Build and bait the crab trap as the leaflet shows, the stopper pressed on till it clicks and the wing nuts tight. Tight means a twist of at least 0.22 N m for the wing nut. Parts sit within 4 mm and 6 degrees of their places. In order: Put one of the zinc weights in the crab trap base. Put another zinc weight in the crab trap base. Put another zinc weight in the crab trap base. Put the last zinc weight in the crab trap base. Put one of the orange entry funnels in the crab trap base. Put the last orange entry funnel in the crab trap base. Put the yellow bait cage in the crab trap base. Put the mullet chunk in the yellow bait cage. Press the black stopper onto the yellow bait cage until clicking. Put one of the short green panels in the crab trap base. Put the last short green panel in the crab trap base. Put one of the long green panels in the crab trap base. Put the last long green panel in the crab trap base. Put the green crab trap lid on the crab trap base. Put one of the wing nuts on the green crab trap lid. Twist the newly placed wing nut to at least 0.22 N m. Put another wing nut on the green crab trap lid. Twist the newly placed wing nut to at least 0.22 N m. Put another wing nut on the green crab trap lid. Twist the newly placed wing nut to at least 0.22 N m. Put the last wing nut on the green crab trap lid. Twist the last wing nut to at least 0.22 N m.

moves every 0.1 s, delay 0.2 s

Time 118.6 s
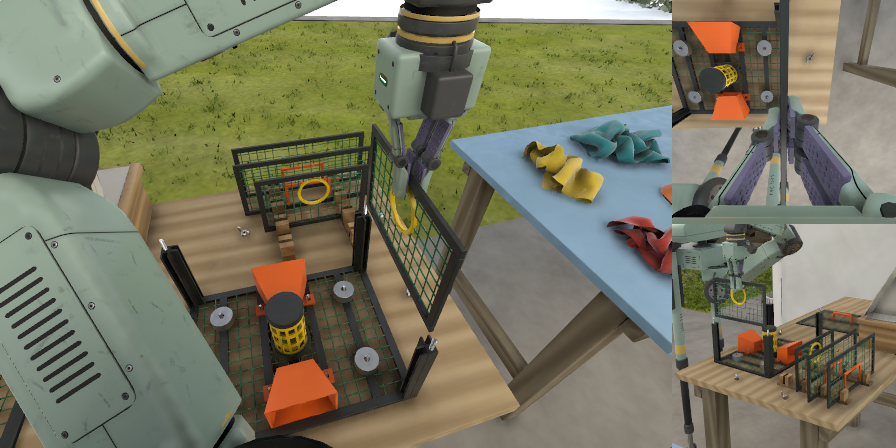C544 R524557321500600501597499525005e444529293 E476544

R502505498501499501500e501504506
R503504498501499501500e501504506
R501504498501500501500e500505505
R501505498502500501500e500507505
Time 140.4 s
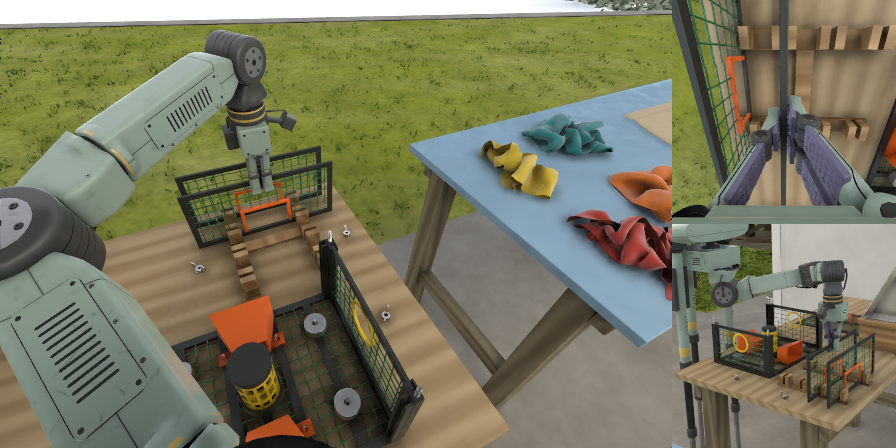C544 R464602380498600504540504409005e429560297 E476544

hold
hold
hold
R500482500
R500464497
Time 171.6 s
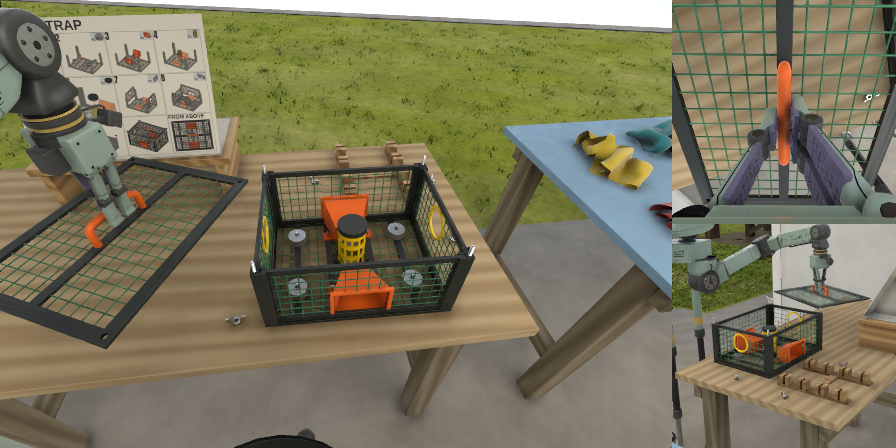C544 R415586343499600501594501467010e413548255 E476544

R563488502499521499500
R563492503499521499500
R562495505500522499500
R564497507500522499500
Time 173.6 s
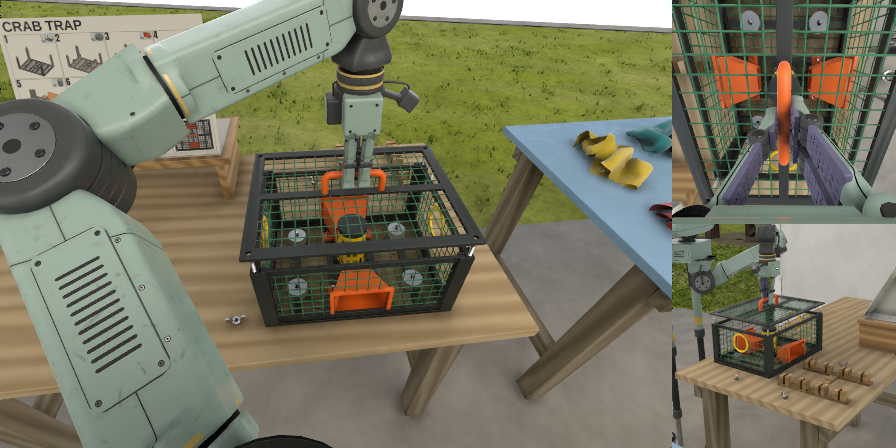C544 R511580357500600500510500401010e443542302 E476544

R501504500
R501504500
R500504500
R499504500
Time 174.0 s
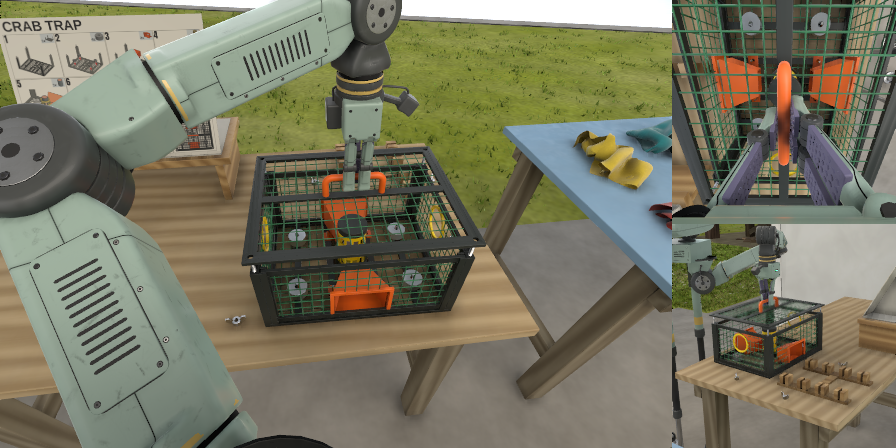C544 R511582357501600501510501401010e442542302 E476544

R499504500
R500504499
R500504500
R500504500
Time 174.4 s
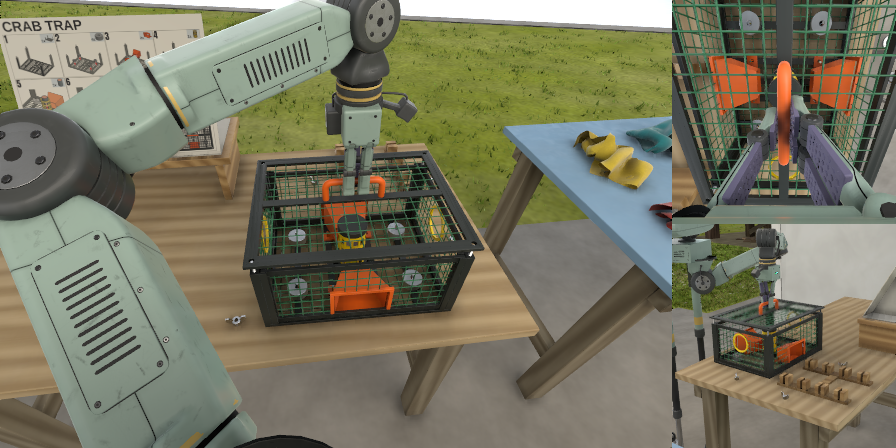C544 R511584357501600501510501401010e441544302 E476544

R500504500
R500505500
R500504500
R500503500
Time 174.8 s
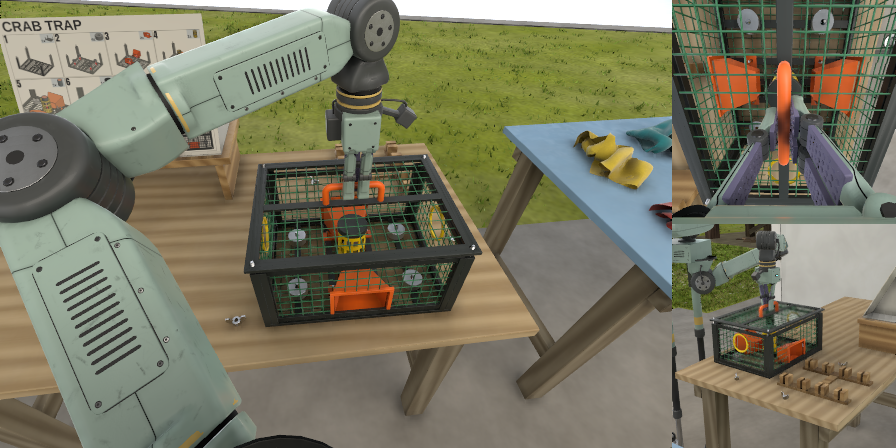C544 R511587357501600501510501401010e441544302 E476544

R500502500
R500501500
hold
hold
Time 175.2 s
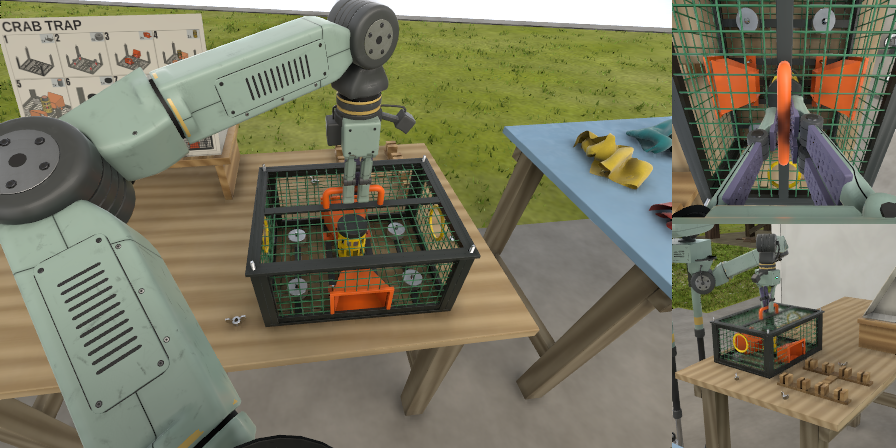C544 R511589357501600501510501401010e441545302 E476544

R500500499500500500523
hold
R500500500
hold
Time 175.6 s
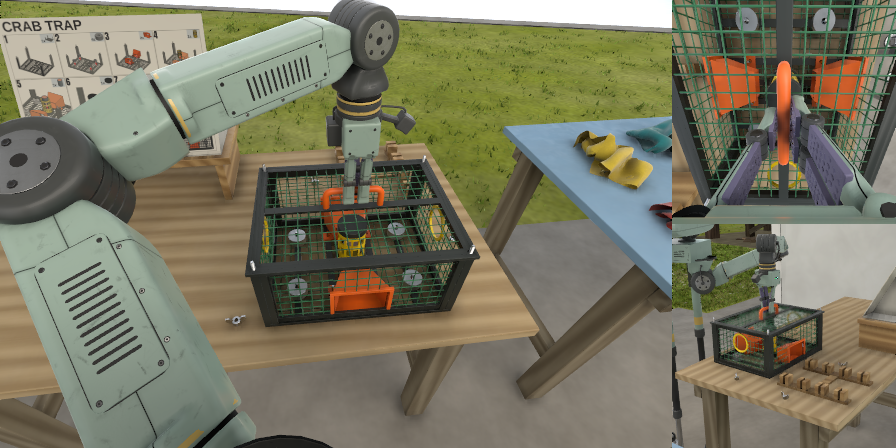C544 R511589357501600501510501401015e441546302 E476544

hold
hold
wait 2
R497483498500497500500
R493468495500492500500
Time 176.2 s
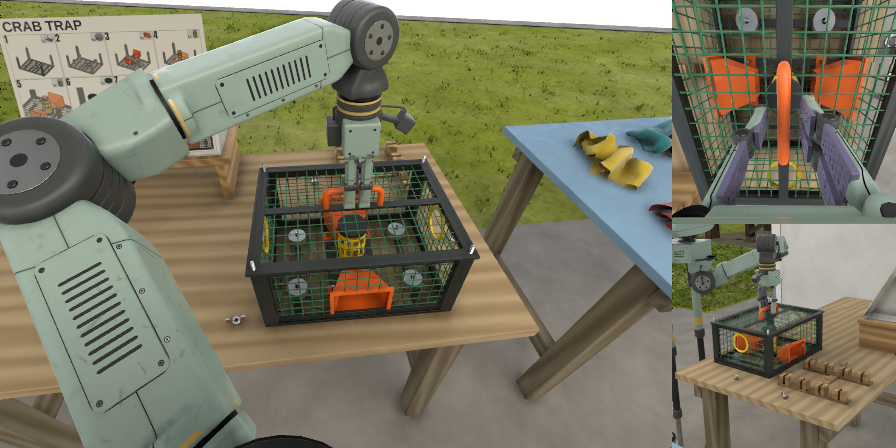C544 R511589357501600501510501401033e441546302 E476544

R485469490500480500500
R479481486500469500500
R475491485499463501500e485492478
R477498485499463501500e484503485
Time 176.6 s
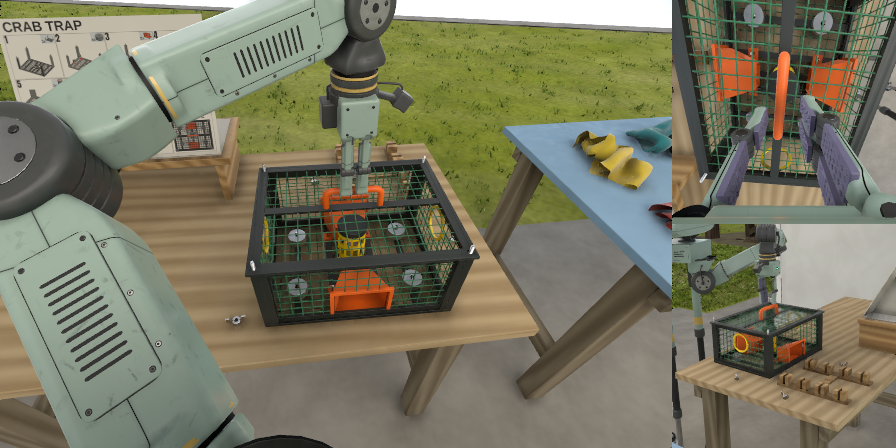C544 R508579355500600501524501403033e440540298 E476544

R479501487499463500500e485501483
R479502487498463500500e487496480
R478502486498463500500e486503483
R478503487499462501500e486503482
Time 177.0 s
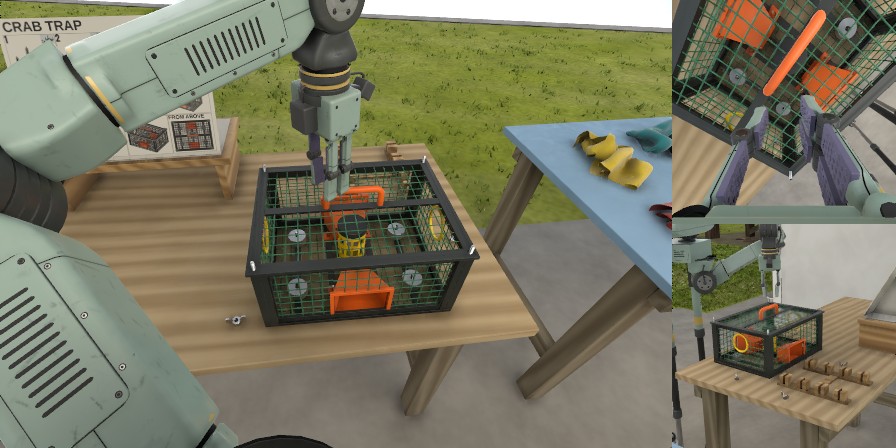C544 R498577348500600501572501431033e433538289 E476544

R479505487499462500500e488496477
R479505486498462500500e487499478
R479505486498463500500e487505482
R478505487498463500500e488501478
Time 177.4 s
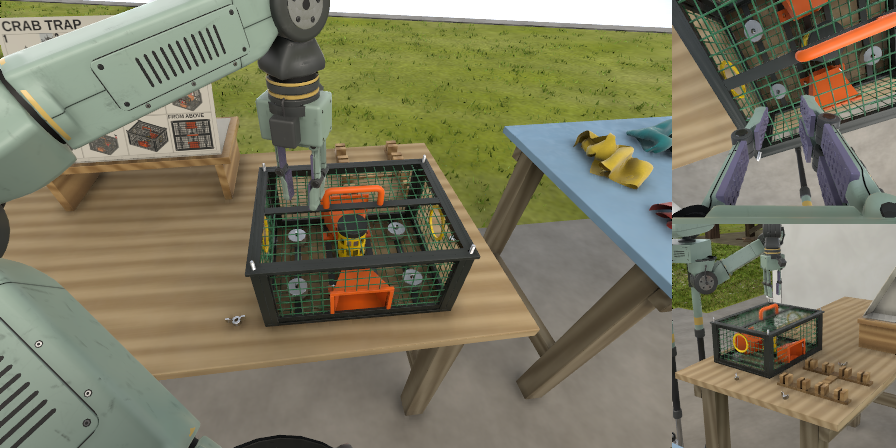C544 R489578342500600499598500480033e427538280 E476544

R479505487499463499500e489500476
R479505487499463499500e488506478
R479506487499462499500e489504476
R479505487499463500500e491500474
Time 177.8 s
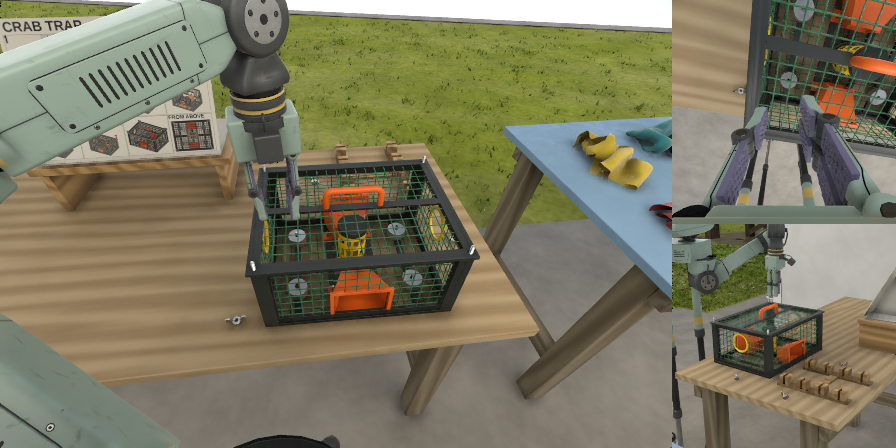C544 R480581337502600497594499535033e422539271 E476544

R479505486499463500500e490507476
R478507486499462499500e490508474
R478510487499462499500
R479513487499463499500e493504472
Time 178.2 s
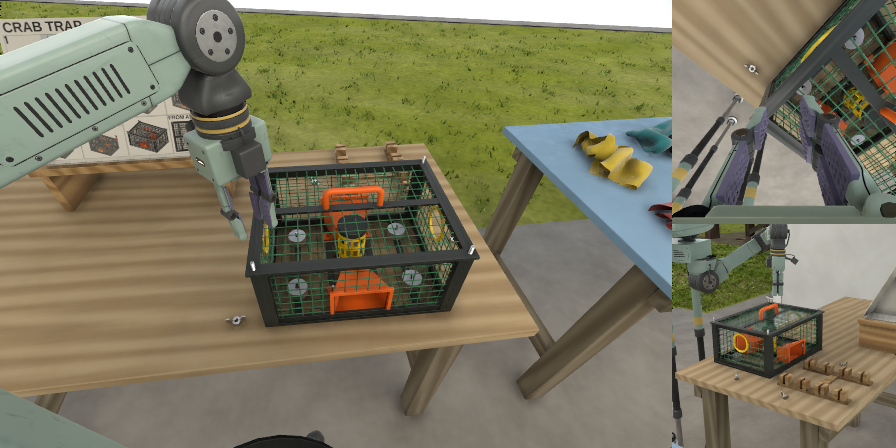C544 R470583331504600498561499580033e417541260 E476544

R479522487499464499500e490515474
R479533488500466499500e491517473
R483544490500473499500e492516475
R487549491500481499500e493517481
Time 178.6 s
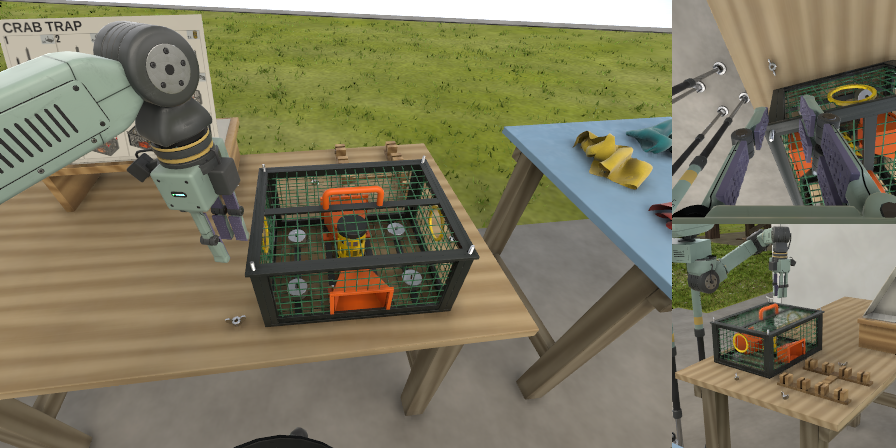C544 R461590325507600500509499600033e413545248 E476544

R492543494500491500500
R496532497500497500500
R498516499
hold
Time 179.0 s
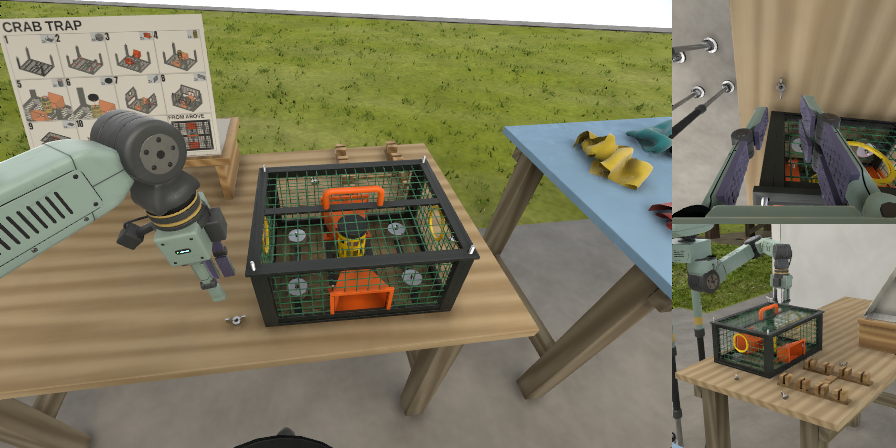C544 R455609321508600502480500598033e410552239 E476544

hold
hold
R501514498500499499500
R502529497500498499500
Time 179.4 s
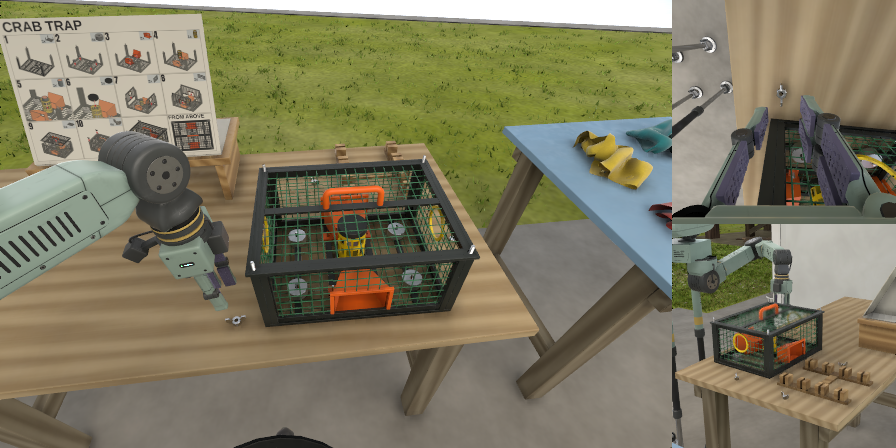C544 R455613321508600502479500598033e410553239 E476544

R502536498500498499500
R503536500
R503532500
R502524500e497514503
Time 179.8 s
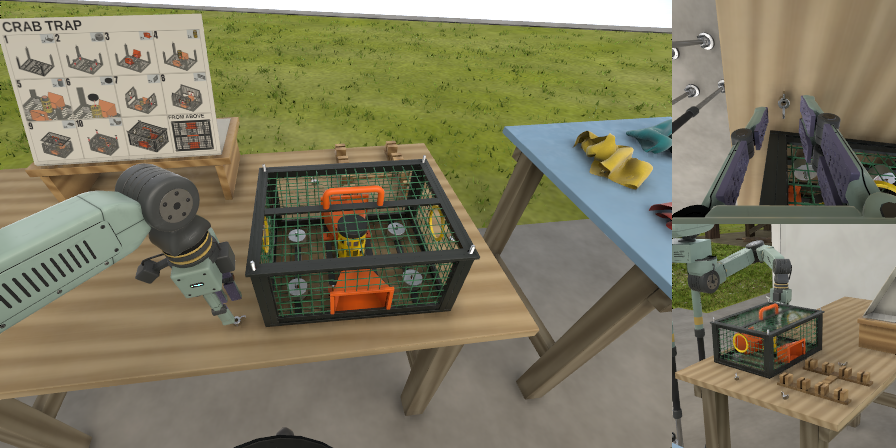C544 R456625320509600502477500597033e409557239 E476544

R502513500
R501504500
hold
hold
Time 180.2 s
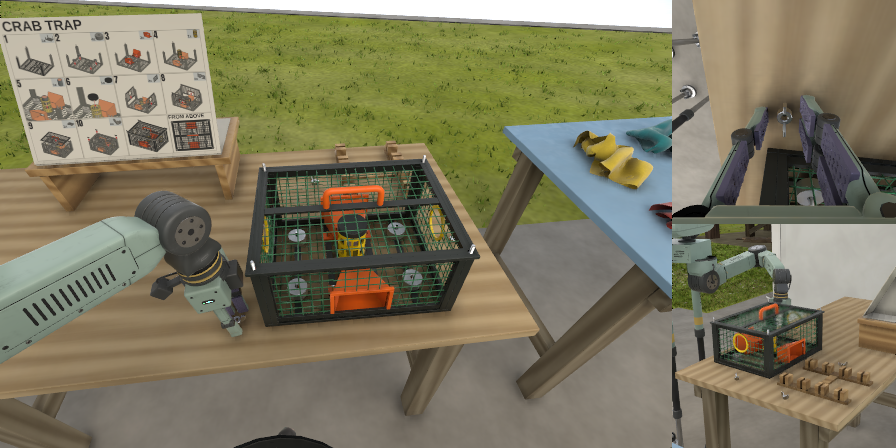C544 R457634320509600502477500597033e408563240 E476544

R500500500500500500466
hold
hold
hold
hold
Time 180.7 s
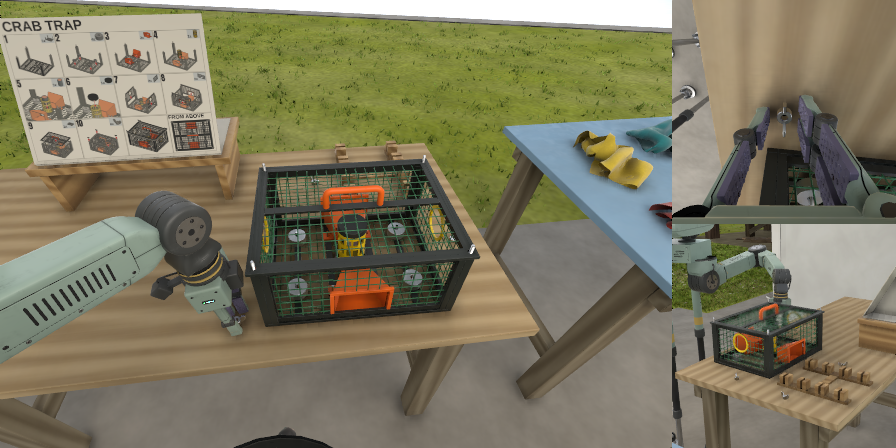C544 R457634320509600502477500597027e407563240 E476544

hold
hold
hold
hold
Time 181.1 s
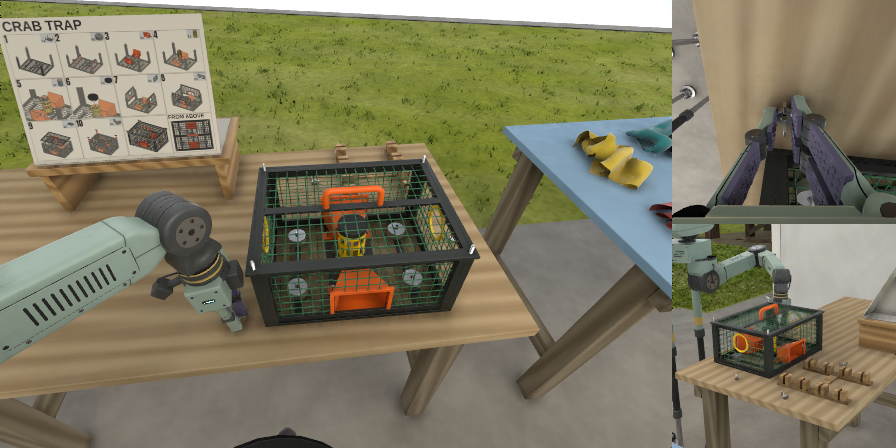C544 R457634320509600502477500597014e408563240 E476544

hold
R498485500
R497468499
R496457498
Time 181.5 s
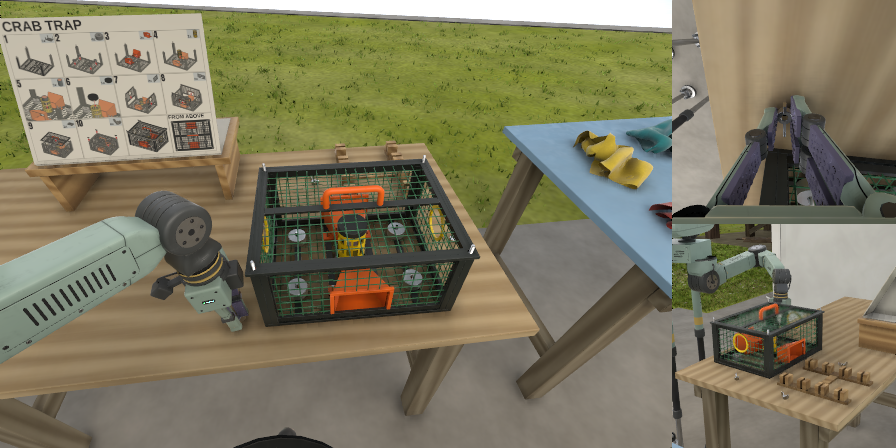C544 R457634320509600502477500597013e408563240 E476544

R496456498500500499500
R496458499
R496464499
R498479500
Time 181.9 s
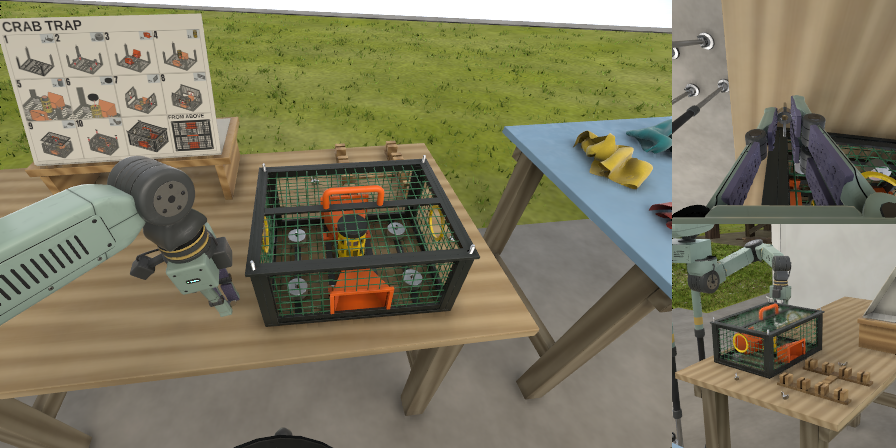C544 R455617320509600503477499597013e409555237 E476544

R499492500
hold
hold
R502484500500502500500e500498501
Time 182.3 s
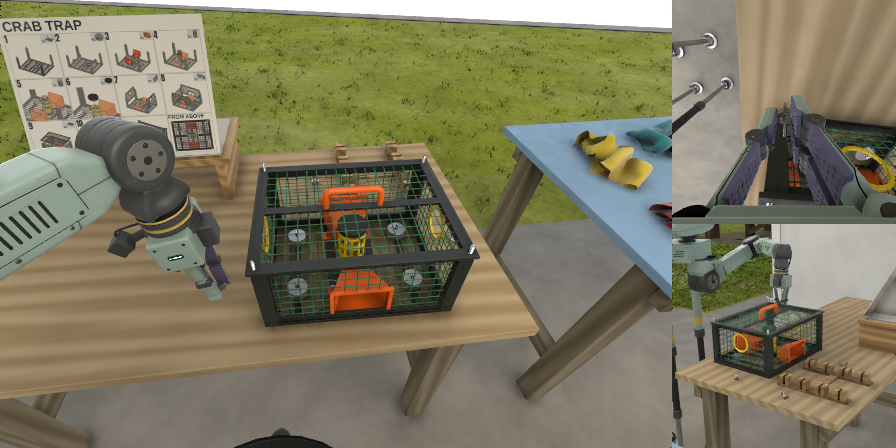C544 R454607320510600503477500597013e411551236 E476544

R504468500501505500500
R510458501501515500500
R517458501500525500500
R521465501500531501500
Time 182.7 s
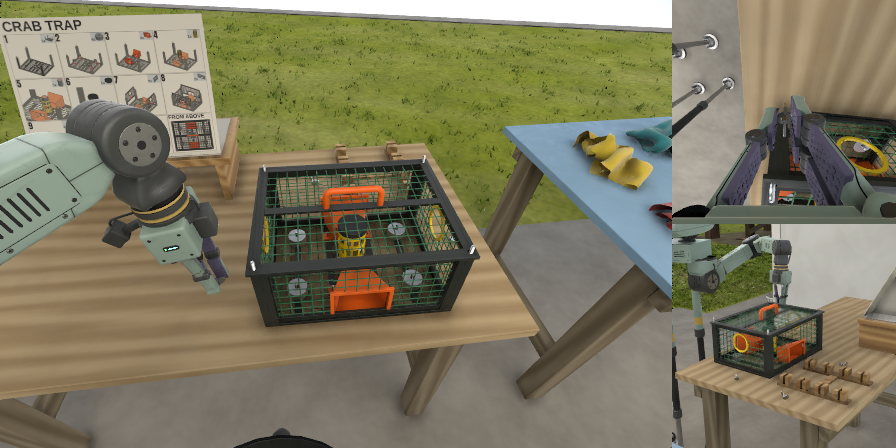C544 R455601320510599503480499598013e411550236 E476544

R522473501500534501500
R523479501500536500500e500504528
R522484502500535500500e500507530
R521489502501533500500
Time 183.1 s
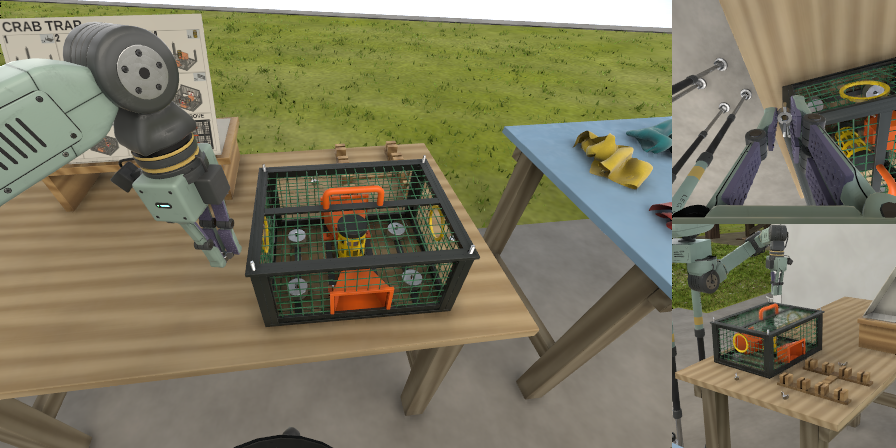C544 R463585320509600500523498597013e413546245 E476544

R520493501501530500500
R515501500500522499500
R509507500500512499500
R504506501500505500500
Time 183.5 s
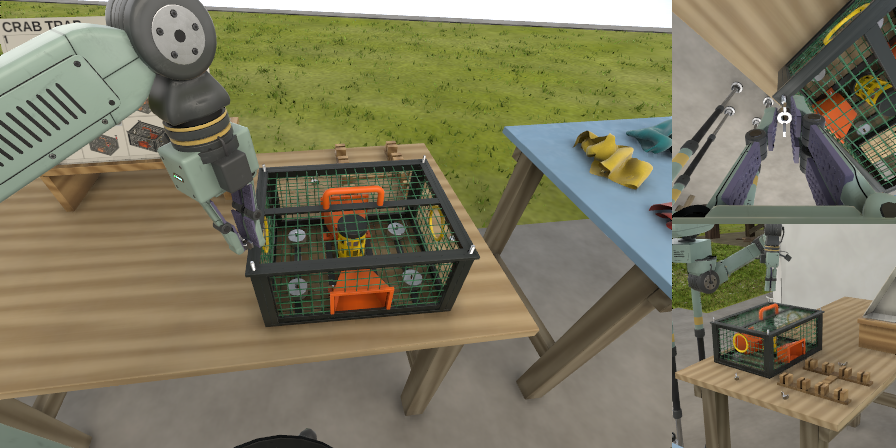C544 R472580321508600496566497575013e413549256 E476544

hold
R501500500500500500500
hold
R499501500
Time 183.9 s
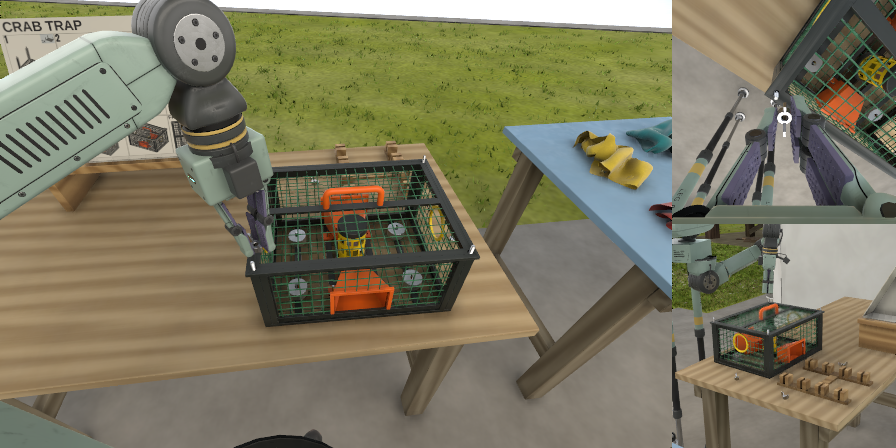C544 R474582321508600495574497567013e413550260 E476544

R494504499e499497491
R490508499e500492485
R492511499e500495488
R497512500500500500500
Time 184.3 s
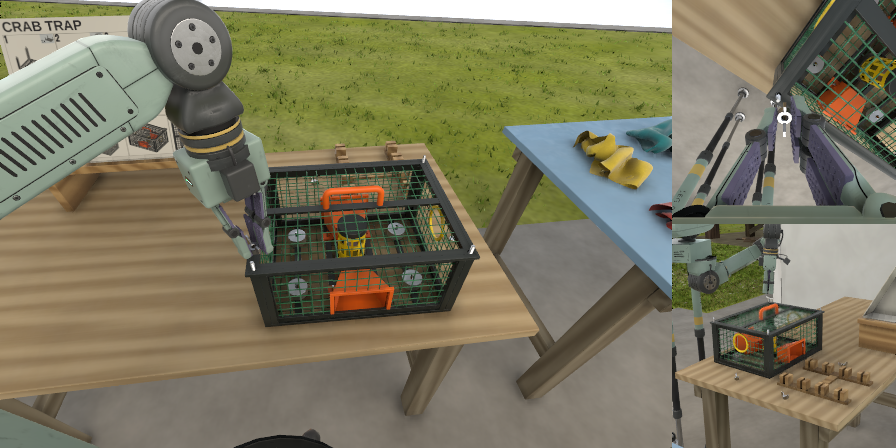C544 R473583320508600495574497567013e413550258 E476544

R499510500
R500507500500502500500
R500505500500508500500
R500504500500515500500
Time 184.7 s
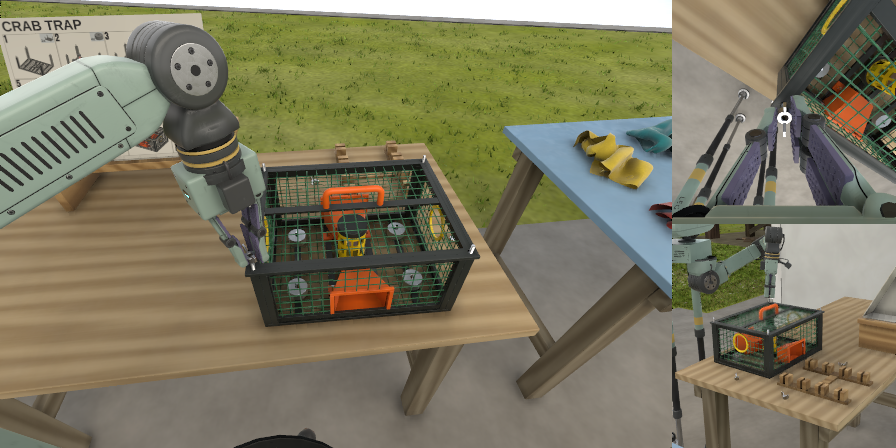C544 R471588320508600495574497567013e412550255 E476544

R500503500500519500500e500504507
R501502500500518501500e502493501
R500501500500511501500
hold
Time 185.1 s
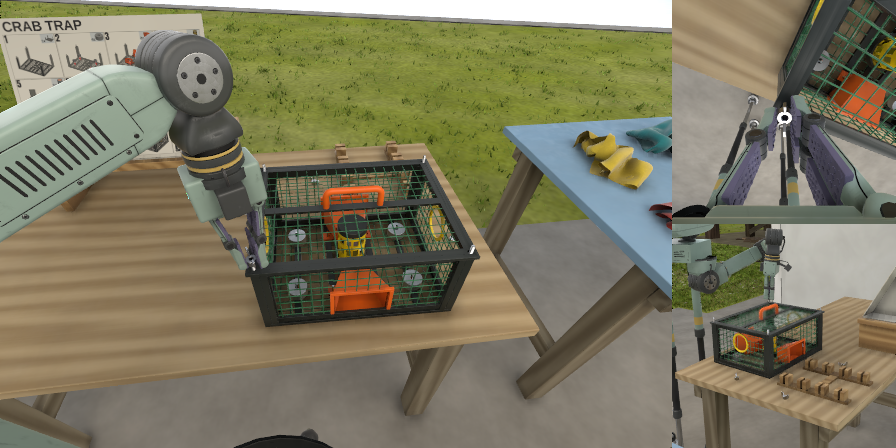C544 R472590320507600493587497548013e412552257 E476544

Re501497498
hold
hold
R500503500
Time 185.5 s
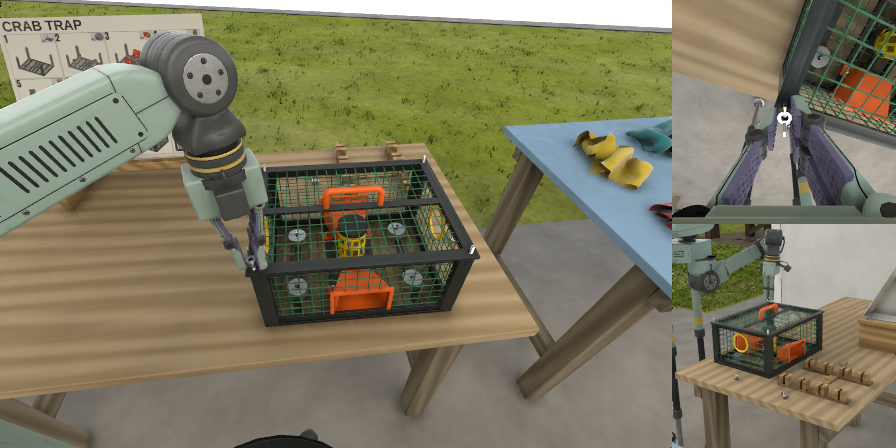C544 R471590320506600493590498543013e413550257 E476544

R500506500500500500524
hold
hold
hold
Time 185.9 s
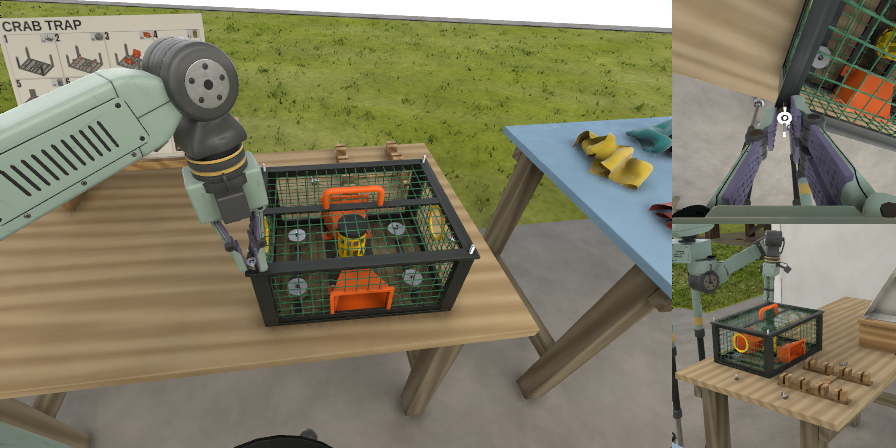C544 R472591320506600493590498543014e413550256 E476544

hold
hold
R501500503
R501501515502497501500
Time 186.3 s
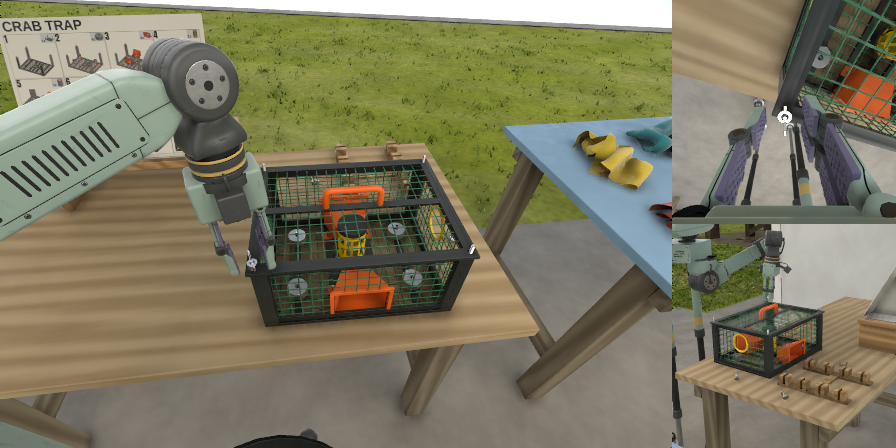C544 R472591320506600493590498543037e413550256 E476544

R503501526504494503500
R514501524505492504500
R525500513505492504500
R528500497504492503500
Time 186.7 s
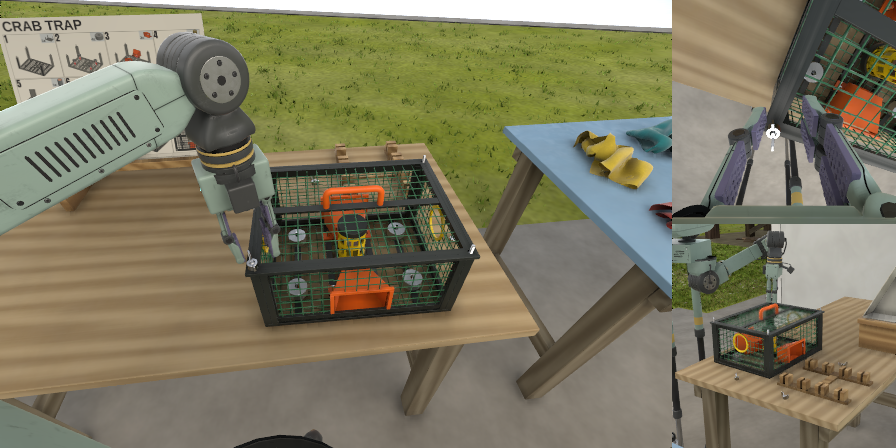C544 R473591328503600496588499548037e414548260 E476544

R524500482502492501500
R510500473500492499500
R494500472500492499500
R479500482500492499500
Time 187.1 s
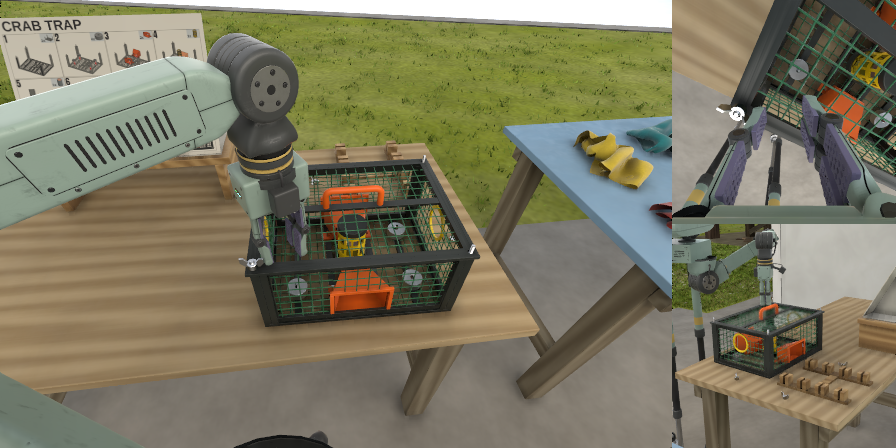C544 R483591325499600501581500558037e418542264 E476544

R470500494499492500500e491509477
R471500511499492500500e495508493
R478501525499492500500
R494500530500492500500
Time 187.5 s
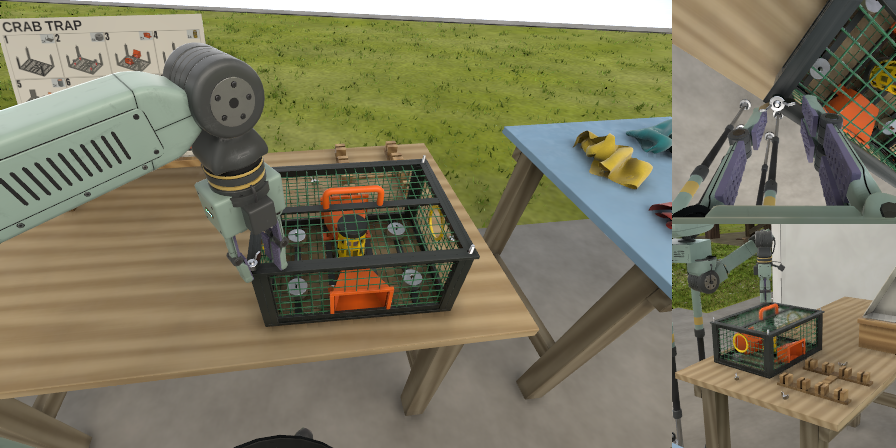C544 R474591319500600501574499567037e415543253 E476544

R511500528500493501500
R523499516501492501500e507501530
R529500502501492500500e504506523
R525500485500492500500e501500505
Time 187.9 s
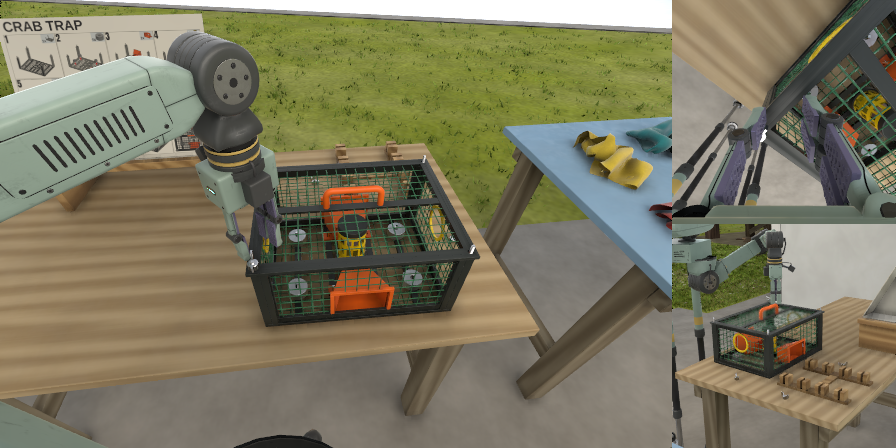C544 R473592331500600500565500576037e416542259 E476544

R515500474500492500500
R497500472500492500500
R481500478500492499500
R471500492500492499500
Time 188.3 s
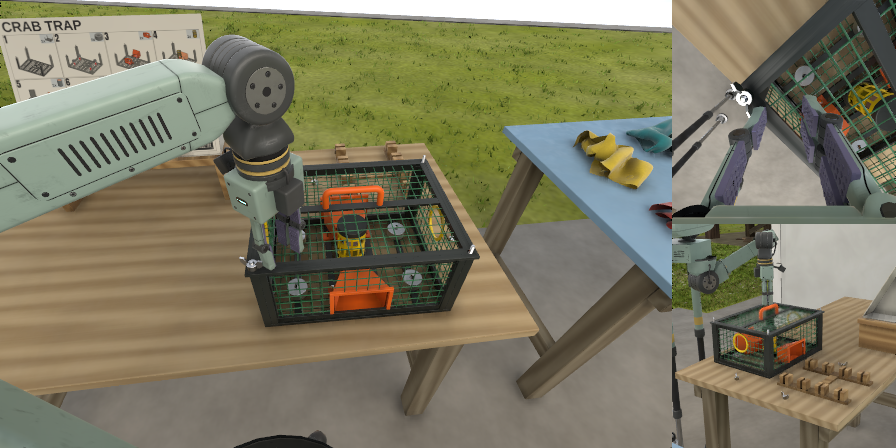C544 R481592324500600501556500583037e417542263 E476544

R468500507499492500500
R476500522499492500500
R489501529500492500500
R507500527500493501500e508495526
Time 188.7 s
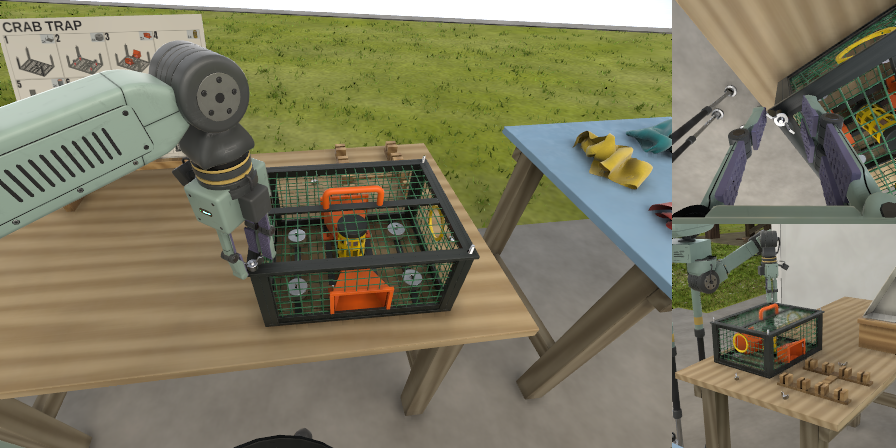C544 R470592322500600500545500589037e414544252 E476544

R521500519500493501500e507501531
R528500504501492500500e504506524
R527500488501492500500e502501509
R516500476501492500500
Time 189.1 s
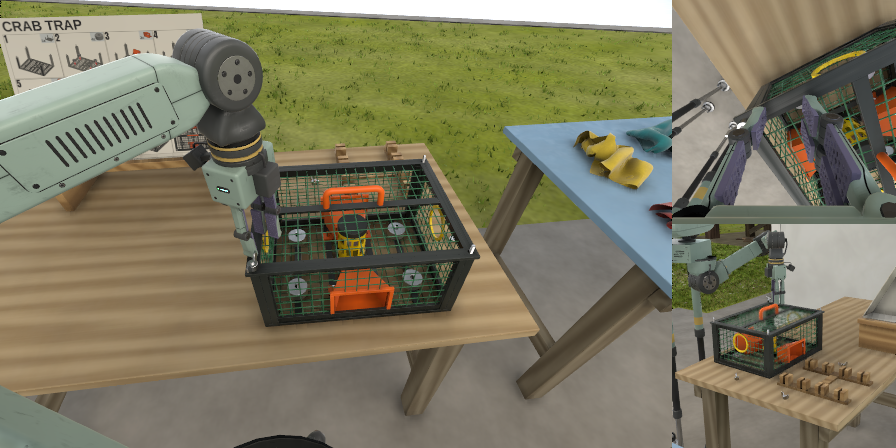C544 R474592332500600499535500594038e417544262 E476544

R501500471500492500500
R483500476500492499500
R471500487500492500500
R467500504499492500500
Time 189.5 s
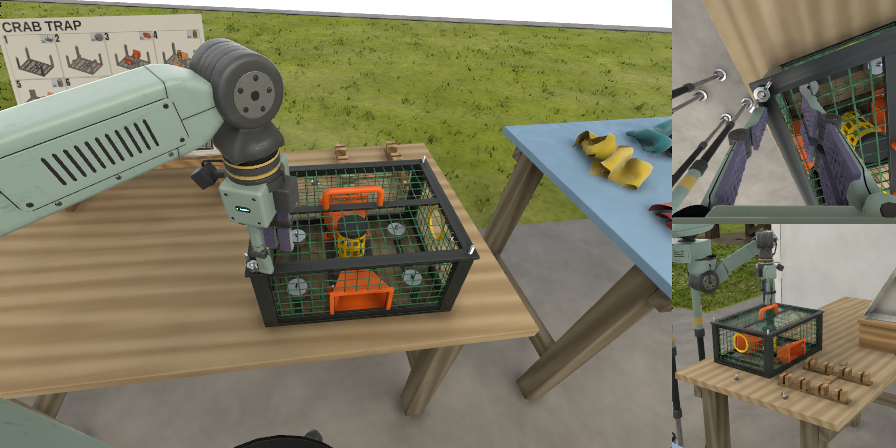C544 R478592322500600501524499597037e416543260 E476544

R473500518499493500500
R487500527500492500500e503500515
R504500528500492501500
R519500520500493501500
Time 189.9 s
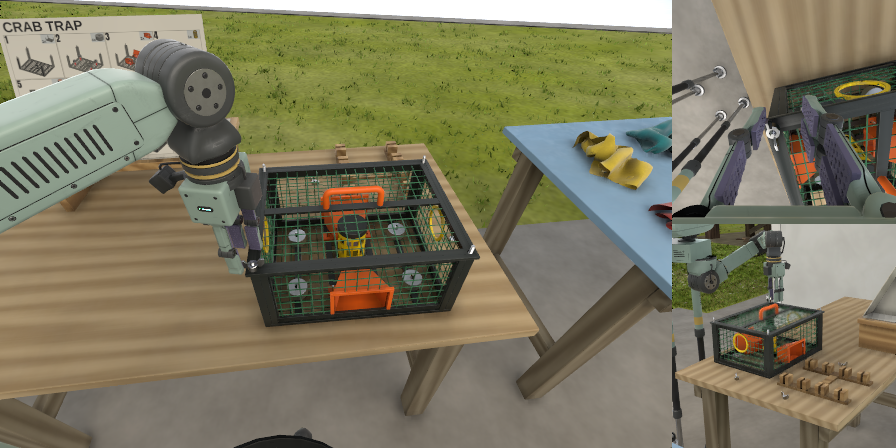C544 R467592326501600500512500599038e414545252 E476544

R529500508500492500500e507497523
R527500491501492500500e500507513
R518500478501492500500e496505496
R501500472500492500500e493503479
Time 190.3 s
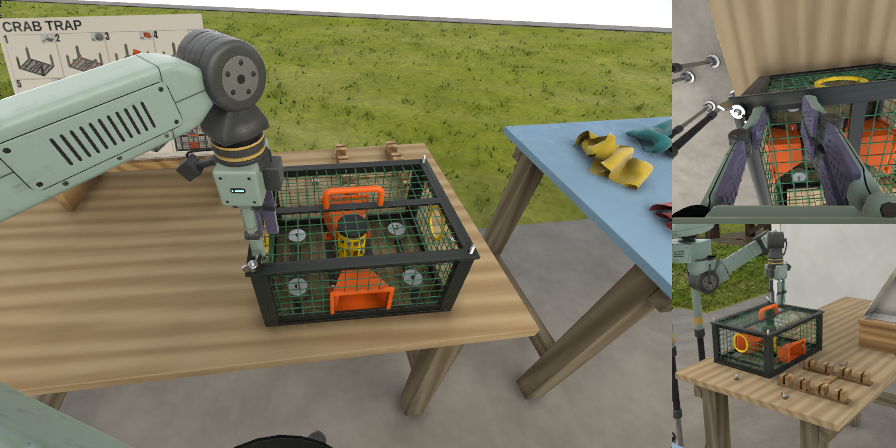C544 R475592332500600500500500600037e417543263 E476544

R486500474500492499500
R475501486499492499500
R471500499499493500500
R480500503499496500500
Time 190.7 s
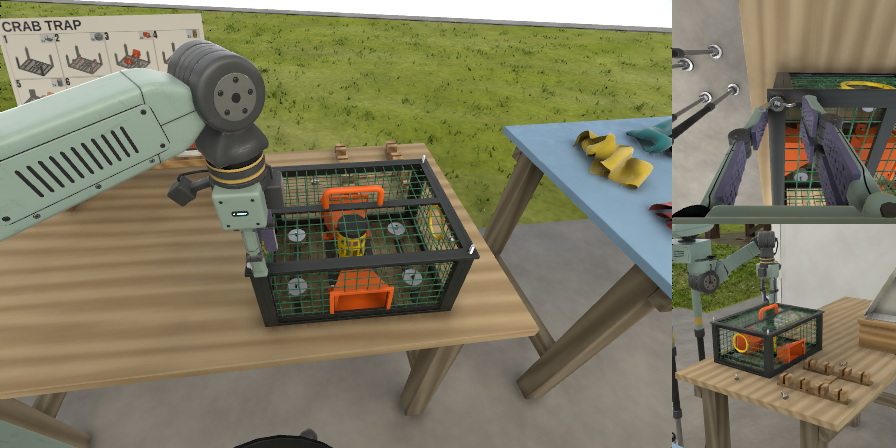C544 R474592321500600501488499599037e414545256 E476544

R492500502
hold
hold
hold
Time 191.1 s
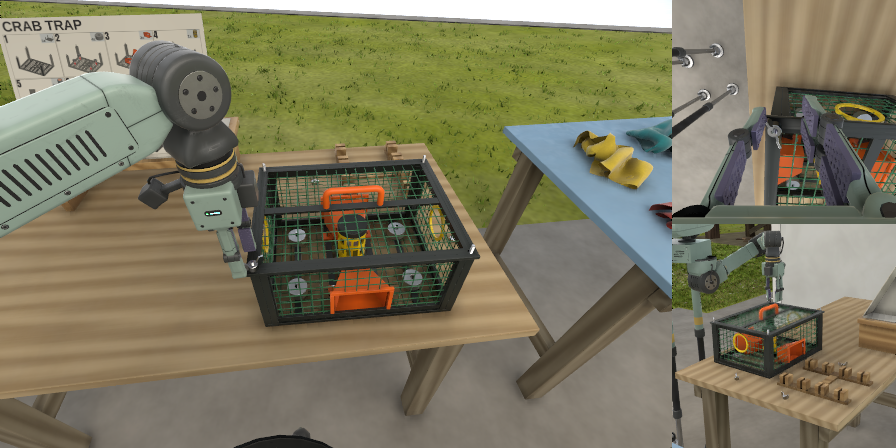C544 R467592322501600500483500599037e413546251 E476544

hold
hold
R501500501
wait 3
R509501497501500500488
R517502494501500501462
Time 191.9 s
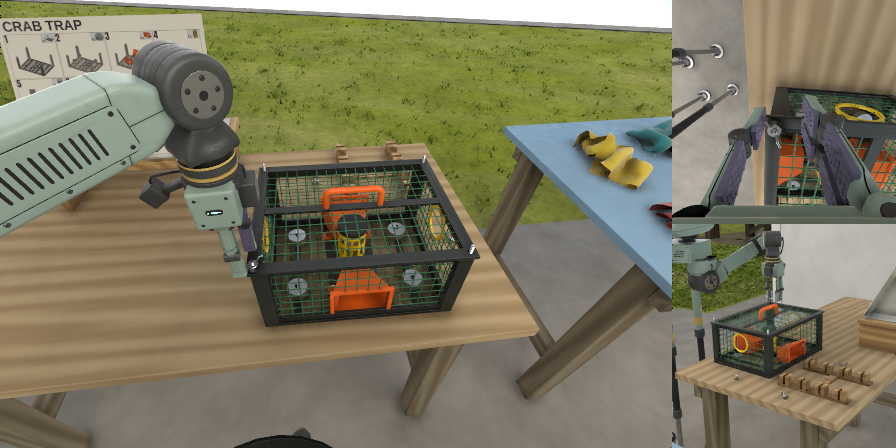C544 R467592322500600500483500599038e413546251 E476544

R514501494
R505500498
hold
hold
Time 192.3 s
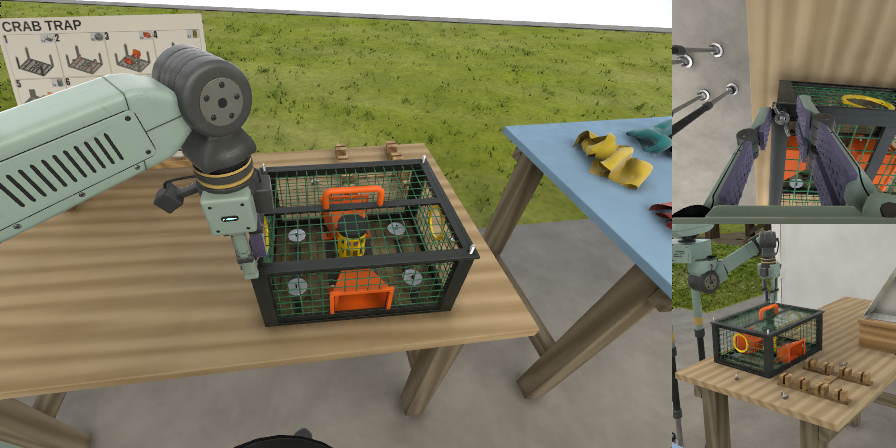C544 R472592320499600501483499599022e414545252 E476544

hold
hold
hold
R499500501500503500500
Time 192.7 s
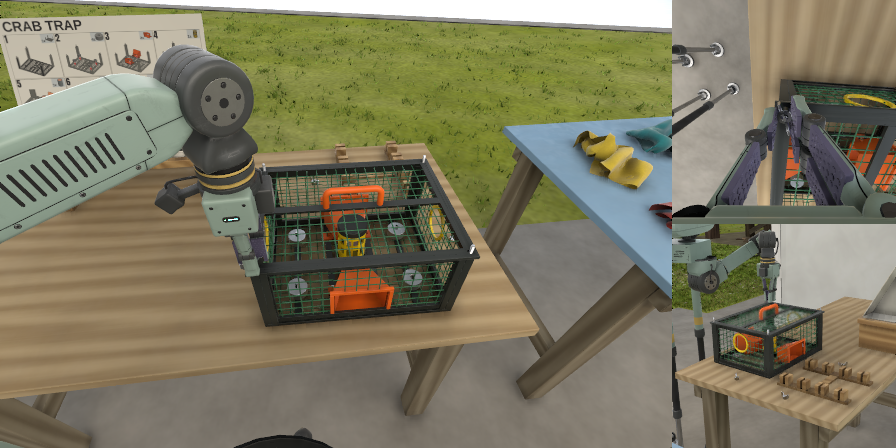C544 R472592320499600500483499599013e414545252 E476544

R500500501500522500500
R500500501500543500500e492525513
R500500501500552500500e494520511
R500500501500555500500e497512506
